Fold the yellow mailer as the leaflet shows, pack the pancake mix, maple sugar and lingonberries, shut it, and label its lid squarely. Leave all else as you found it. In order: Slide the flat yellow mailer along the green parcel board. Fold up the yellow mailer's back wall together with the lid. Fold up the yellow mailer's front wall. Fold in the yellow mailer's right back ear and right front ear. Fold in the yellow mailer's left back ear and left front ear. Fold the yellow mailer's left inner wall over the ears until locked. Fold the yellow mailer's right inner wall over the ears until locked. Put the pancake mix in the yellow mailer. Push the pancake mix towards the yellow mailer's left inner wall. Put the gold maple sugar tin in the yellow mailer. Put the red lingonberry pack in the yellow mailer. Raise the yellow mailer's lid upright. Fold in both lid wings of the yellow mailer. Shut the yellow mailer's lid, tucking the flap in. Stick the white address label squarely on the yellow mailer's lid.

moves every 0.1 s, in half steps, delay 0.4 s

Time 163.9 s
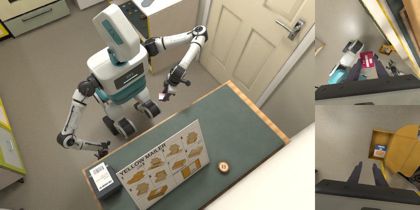C561 R381922354480596481588509452040e360791358 L499802434469595500500500400046e555734501

R500538500e500538500 L500538500e500538500
R500534500e499536498 L500534500e500536500
R500528500e495530497 L500528500e498534501
R500520500e494524499 L500520500e498526501
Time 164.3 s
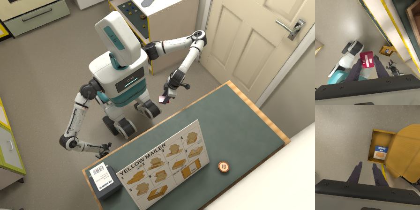C561 R381930354480596481587509452040e360799358 L499811434469595500500500400046e555742501

R500512500e497514500 L500512500e500514500
hold
hold
hold
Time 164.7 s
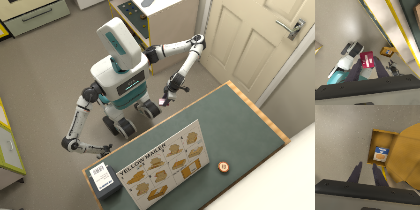C561 R381938354480596481588509452040e360807358 L499818434469595500500500400046e554750501

R504538515497500497495
R507574525495500497491
R510586531492500496500e523578538
R511582530492500494496e516576549
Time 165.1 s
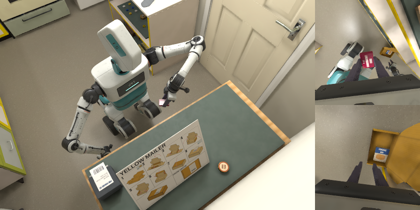C561 R381939354480596481588509452040e359808358 L499820434469595500500500400046e554752501

R507582531493500495500e517574556
R509580526493500495500e516572564
R503570516495500497500e512562560
R496558501
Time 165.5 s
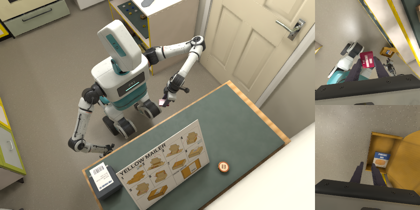C561 R383954359482596477588505452027e363819362 L499820434469595500500500400046e554752501

R494550489
R494546487
R493546488
R493542488
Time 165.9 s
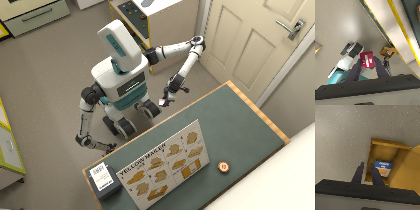C561 R383970363485595473588501452027e367835375 L499820434469595500500500400046e554752501

R495524491
R499508496
hold
hold
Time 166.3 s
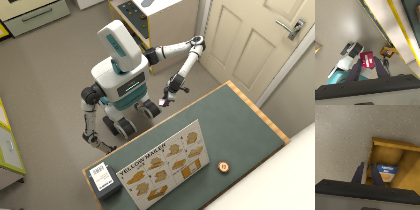C561 R382981361485595473588500452027e374843383 L499820434469595500500500400046e554752501

R499500498500500500473
hold
hold
hold
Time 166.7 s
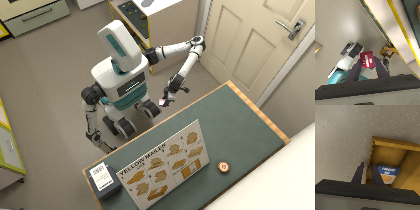C561 R382983360485595473588500452027e378845387 L499820434469595500500500400046e554752501

hold
hold
R498490504
R496480508
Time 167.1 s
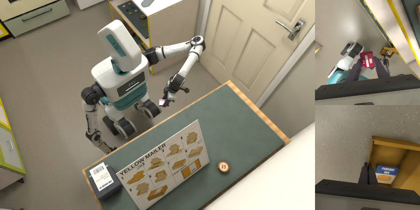C561 R382983360485595473588500452003e378845387 L499820434469595500500500400046e554752501

R489478512499496498500
R477482519499492498500
R465488523500490500500
R462490523500490500500e454490510
R458490524500488500500e447490517
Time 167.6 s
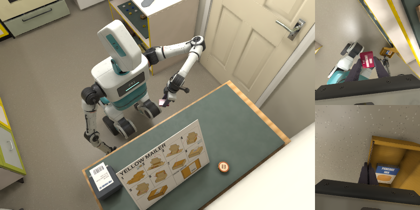C561 R381981361485595473588501452003e375843385 L499820434469595500500500400046e554752501

R455488521499486498500e447488517
R450486515499484498500e444484517
R445482509500482500500e441480517
R443476503500480500500
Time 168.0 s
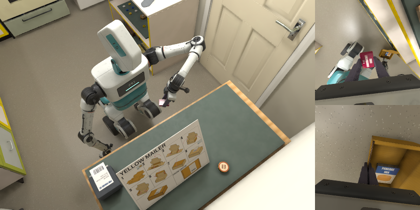C561 R375978366487595472591500458003e366840384 L499820434469595500500500400046e554752501

R442474498499480498500
R441474497499480498500e449470511
R439474498500478500500e447470517
R438472497500478500500e449470523
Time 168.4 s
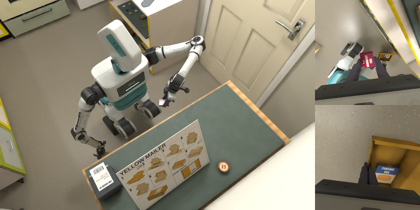C561 R364975369490595471595500470003e354837388 L499820434469595500500500400046e554752501

R442474496500480500500e455472524
R465484498500488500500e473484517
hold
hold
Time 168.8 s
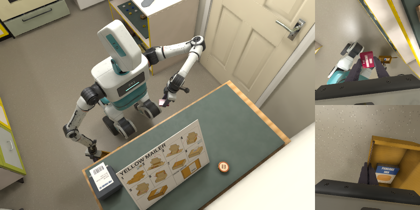C561 R350969369495595470599500485003e342830390 L499820434469595500500500400046e554752501

hold
hold
R500496500 L500496500
R500488500e498488501 L500488500e500490500
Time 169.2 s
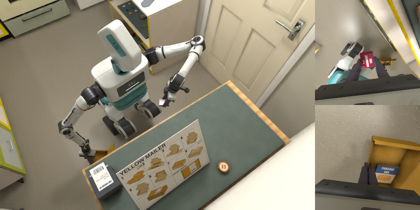C561 R342965368498595469600500495003e336826393 L499820434469595500500500400046e554752501

R500480500e500480503 L500480500e500480500
R500474500499500498500e500474503 L500476500e500472500
R500468500e500468503 L500470500e500468500
R502460499e498460501 L500460500e500462500
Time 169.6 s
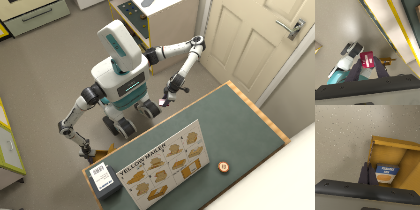C561 R343965368498595469600501495003e336826393 L499819434469595500500500400046e554752501

R502452499e497454497 L500454500e500458500
R500448500e493448495 L500448500e498454501
R502450499e495450497 L500452500e498456501
R503458500e498458501 L500458500e500460500
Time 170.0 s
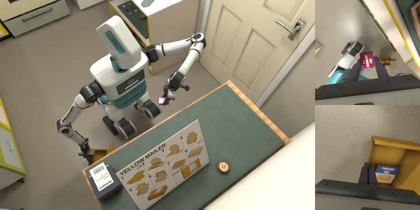C561 R342958368498595469600500495003e336821393 L499813434469595500500500400046e554747501

R500460500e500460503 L500462500e500460500
R500460500e500460503 L500462500e500460500
R500458500e500458500 L500460500e500460500
R502458499e500458500 L500458500e500458500
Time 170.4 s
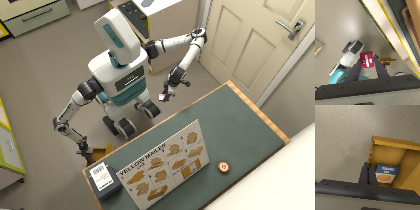C561 R343947368498595469600500495003e335810392 L499802434469595500500500400046e554737501

R502456499e498456501 L500456500e500458500
R500460500e500460503 L500458500e500458500
R500458500e498458501 L500460500e500458500
R503458500e500458500 L500460500e500460500
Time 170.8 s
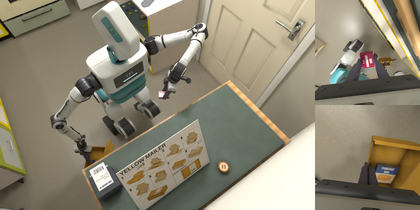C561 R342938368498595469600500495003e335801392 L499793434469595500500500400046e554728501

R500456500e500456500 L500458500e500458500
R502456499e498456501 L500456500e500456500
R500458500e498458501 L500458500e500458500
R500460500e498460501 L500460500e500460500
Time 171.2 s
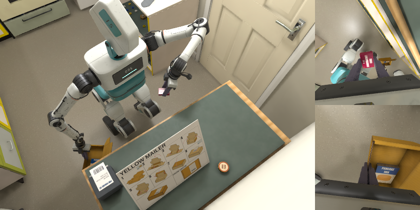C561 R342929368498595469600500495003e335792392 L499784434469595500500500400046e554719501

R502462499e500462503 L500462500e500462500
R501462502e500462503 L500462500e500462500
R501458502e498458501 L500460500e500460500
R500456500e497456500 L500458500e500458500
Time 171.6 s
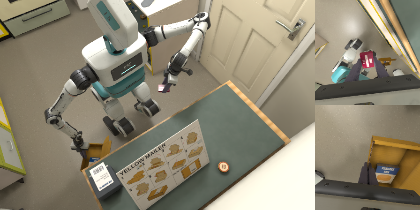C561 R342920368498595469600500495003e335782392 L499774434469595500500500400046e554709501

R500460497e500460500 L500460500e500460500
R500460500e500460500 L500460500e500460500
R501460502e498460501 L500460500e500460500
R502462499e500462503 L500464500e500462500
